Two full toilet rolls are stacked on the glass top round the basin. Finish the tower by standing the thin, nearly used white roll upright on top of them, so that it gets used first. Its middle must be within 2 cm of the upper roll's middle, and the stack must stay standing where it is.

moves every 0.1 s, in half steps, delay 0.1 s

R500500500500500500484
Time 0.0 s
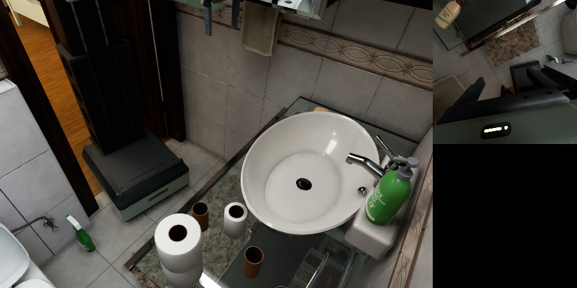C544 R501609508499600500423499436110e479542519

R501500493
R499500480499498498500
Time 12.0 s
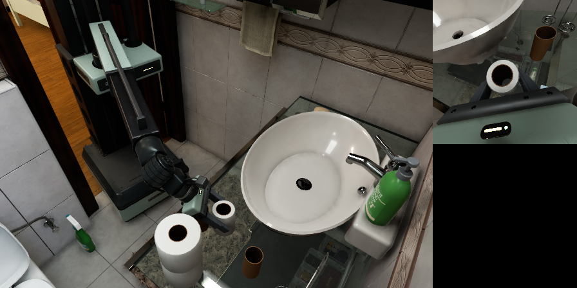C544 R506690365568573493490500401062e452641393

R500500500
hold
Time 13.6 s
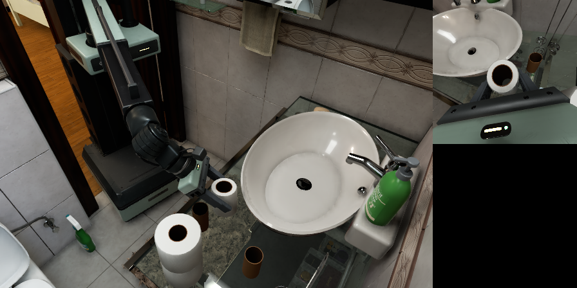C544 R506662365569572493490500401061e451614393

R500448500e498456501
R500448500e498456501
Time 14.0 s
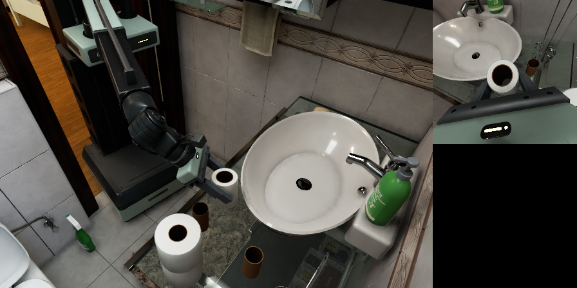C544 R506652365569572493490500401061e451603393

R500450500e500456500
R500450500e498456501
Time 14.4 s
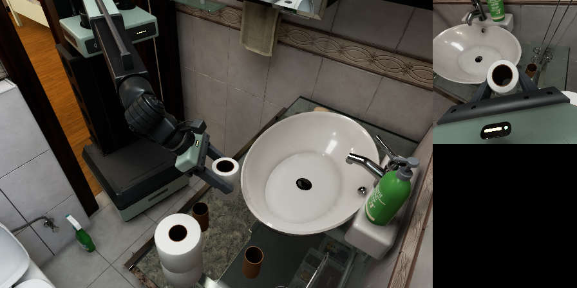C544 R506642365569572493490500401061e451593393

R501466502e505460502
R501478502e503476501
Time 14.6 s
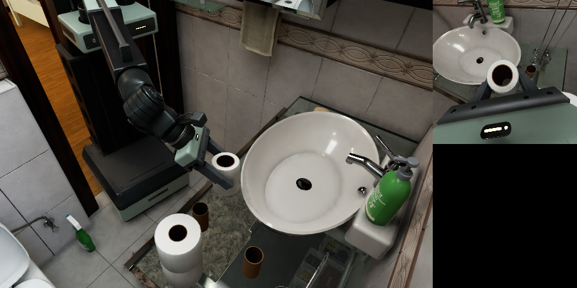C544 R506639365568573493490500401061e451591393

R500492500
hold
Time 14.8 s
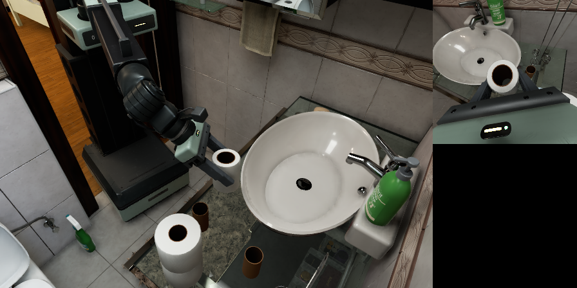C544 R506637365568573493490500401061e452588393

hold
hold
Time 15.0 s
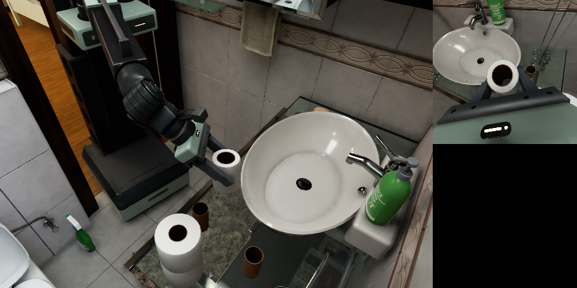C544 R506637365568573493490500401061e452588393

R492500493500504500500
R484500481500508500500
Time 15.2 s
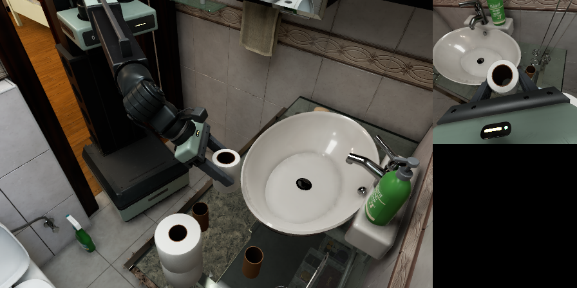C544 R506637365568573493490500401061e452588393

R469500464501512502500
R457502448501520502500
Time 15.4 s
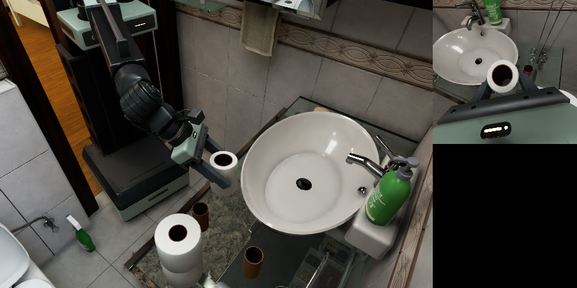C544 R504637363568573491486500401061e450588392

R446504435499526503500
R441504429499528503500
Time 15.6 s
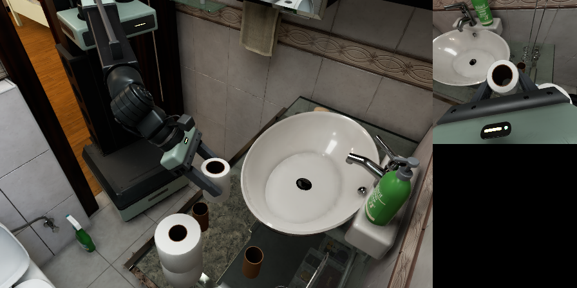C544 R499637356566574485478501402061e447588390

R436504424501530502500
R436504424501530502500
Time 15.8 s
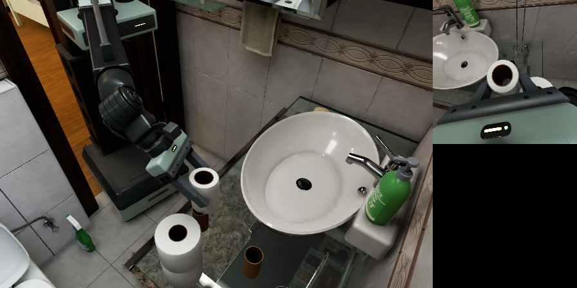C544 R490638346563575477465500406061e441588385

R440502431499526503500
R450502442499522503500
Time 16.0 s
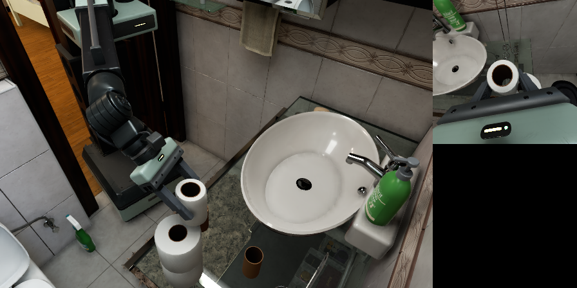C544 R484638338559575471456500410061e437588382

R465502459501516502500
R479502475501512502500
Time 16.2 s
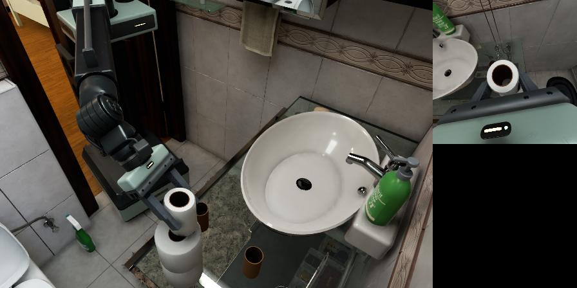C544 R479639334557575467450500413061e435588379

R490500489
hold
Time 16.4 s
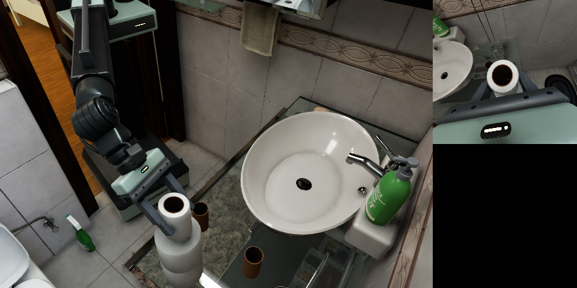C544 R478639332556576466448500415061e434588379

hold
hold
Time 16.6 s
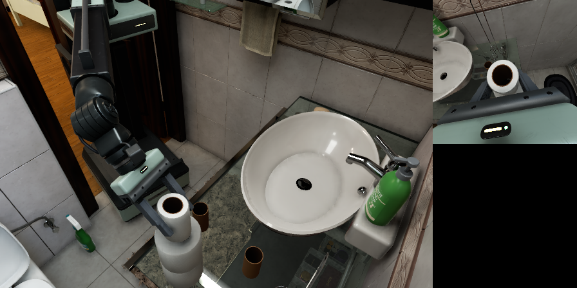C544 R478639332556576466448500415061e434588379

hold
hold
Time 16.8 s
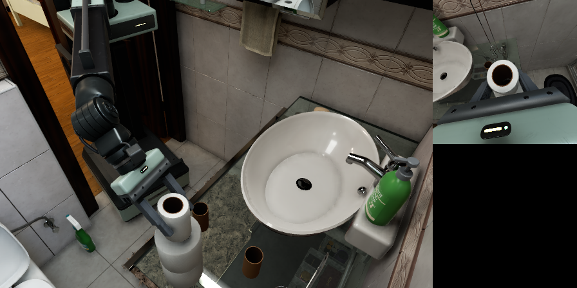C544 R478639332556576466448500415061e434588379

hold
R500500500
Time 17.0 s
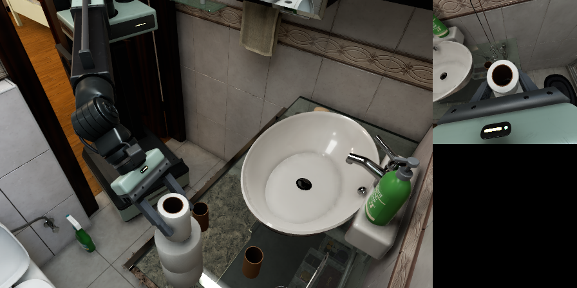C544 R478639332556576466448500415061e434588379

R500502500
R500504500
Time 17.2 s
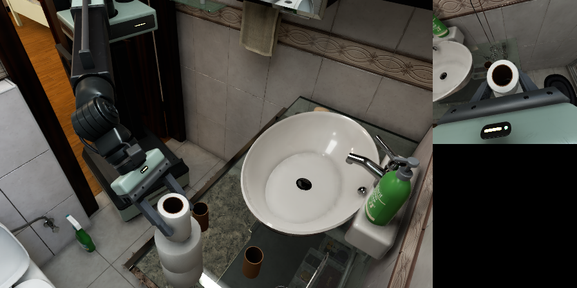C544 R478639332556576466448500415061e434588379

R501506502
R501508502e501510502
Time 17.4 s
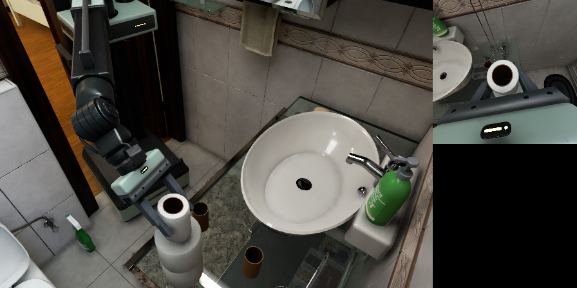C544 R478639332556576466448500415061e434588379

R500508500e498510501
R499510498e498512501
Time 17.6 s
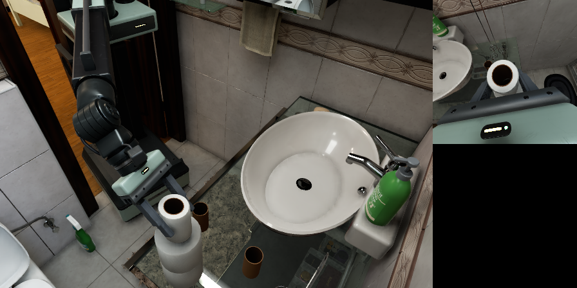C544 R478641332556576466448500415061e434590379

R500510500e500510500
R500508500e499510503
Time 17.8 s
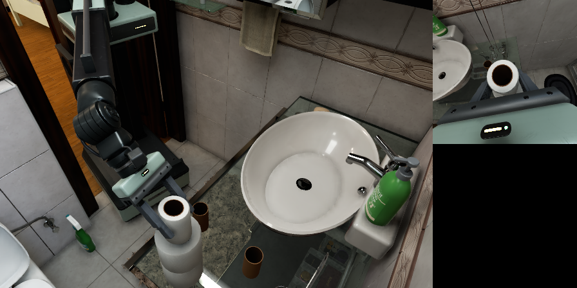C544 R478641332556576466448500415061e434590379

R500508500e498510501
R498508501e498508501
